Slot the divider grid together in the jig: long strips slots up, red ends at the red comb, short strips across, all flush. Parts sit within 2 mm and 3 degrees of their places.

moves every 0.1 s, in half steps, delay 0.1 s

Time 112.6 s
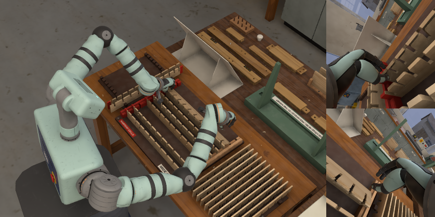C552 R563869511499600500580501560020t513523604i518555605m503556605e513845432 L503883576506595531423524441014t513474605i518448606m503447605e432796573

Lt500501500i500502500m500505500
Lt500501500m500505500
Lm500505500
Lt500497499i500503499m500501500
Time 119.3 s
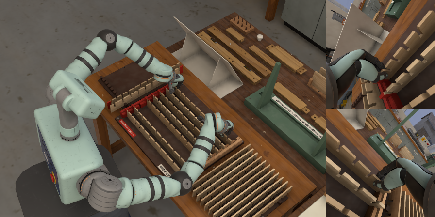C552 R563885511500600499580501560002t513531604i518545606m504546605e511852432 L511886581487598513420497440002t512469604i518455605m503455605e436799571

hold
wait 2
R499500498t500508498i499494498 Lt500493498i499505498m501502499
Rt500503499i500498499m500499500 L497500499t500498499i500502499m500501499
Rt500499500i500501500m500501500 Lt500501500i500499500m500499500
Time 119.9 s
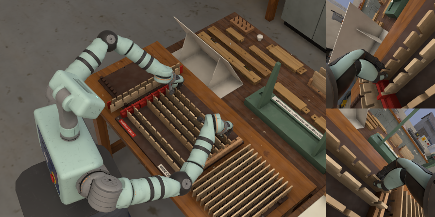C552 R563887511500600499580501560002t512531604i518545606m504546605e510853432 L511887581487598513420497440002t512469604i518455605m503455605e437801571

Rt500499500i500502500m500502500 L497498499t500501500i500499500
R499490496t500498500i500502500m500502500 L499490498t500502500i500498500m500498500
R497476497t500501500i500499500m500501500 L497478499t500502500i500498500m500497500
R497458499t500498500i500502500m500503500 L495462497501496497500t500503500i500497500
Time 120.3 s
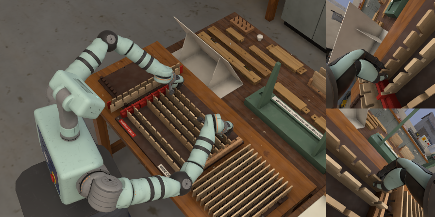C552 R563886511499600499580501560006t512529604i518547606m504548605e510852432 L511887581487598513420497440005t512471604i518453605m503453605e437800571

R503444501t500493500i500509500m500507500e511468507 L493454498501494497500t500502500i500496500m500496500
R511430509502498499500t500494500 L487460500499488498500t501500500
R521422514 L482472504499480498500
R525422517 L477482506501472497500i500499500
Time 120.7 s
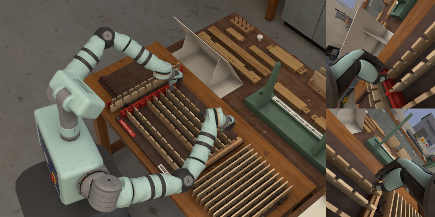C552 R565875512500600500580500560017t512524604i518553606m504553605e513846434 L510879581488599512424498436012t512474604i518450605m503449605e434796571

R525430519i500500499m499501500 L471490508501466497500
R517450513 L467494509501464496500
R508470504501500497500 L467496509501464496500
R502486499 L468496506501464496500
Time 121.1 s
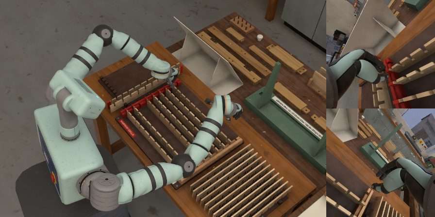C552 R570862517499600500580501560020t512523604i518555605m503555605e513834441 L504877583488599509441501419012t513473604i518449605m503448605e433793571

L468494506501464496500
L468494506501464496500
L468496506499464496500
L468496506499464498500
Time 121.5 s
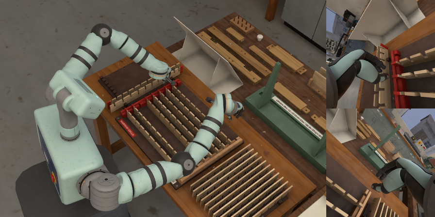C552 R571860517500600500580500561020t512523604i518555605m503555605e513833442 L497877585490599506466502406012t513473604i518449605m503448605e432792571

L468496506501464497500
L468496506501464496500
L466496507501464496500
L467494509501464496500
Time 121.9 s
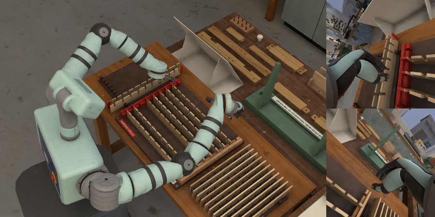C552 R571860517500600500580500561020t512523604i518555605m503555605e513833442 L491877587492600503493503400012t513473604i518449605m503448605e431791572

L467494509501464496500
L468496506501464497500
L468496506501464497500
L468496506499464496500
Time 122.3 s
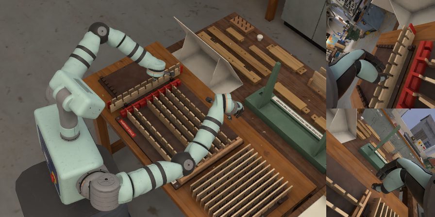C552 R571860517500600500580500561020t512523604i518555605m503555605e513833442 L484877589495600502520503402012t513473604i518449605m503448605e429791572

L468496506499464496500
L468496506501464496500
L468498506501466496500
L474506504501472497500
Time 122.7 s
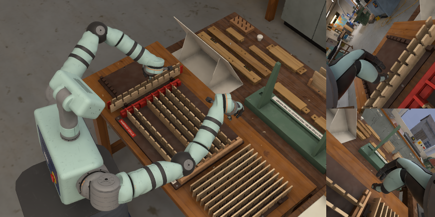C552 R571860517500600500580500561020t512523604i518555605m503555605e513833442 L477877591498600500546501411012t513473604i518449605m503448605e427792574

L480516504501480497500
L490520501500488500500
L495518497
hold
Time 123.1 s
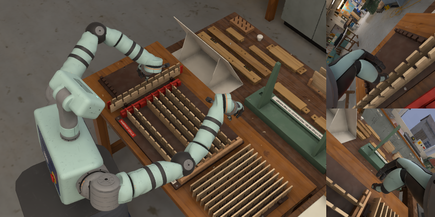C552 R571860517500600500580500561020t512523604i518555605m503555605e513833442 L473880592500600500560500420012t513473604i518449605m503448605e426794575

L497500499
L497496499
hold
hold
